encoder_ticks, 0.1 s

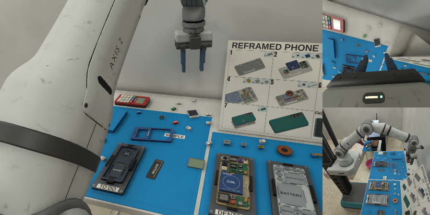R joints 3 49 66 0 65 -23, 739 -34 192, 0 1 -100, 35 -94 -1, 49. Torso joints 537. Camera 0 -168 518, 80 27 -54, 29 -96 -6
2082,2609,2794,2052,2790,1783,49,537

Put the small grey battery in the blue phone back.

2081,2664,2807,2051,2717,1737,49,537
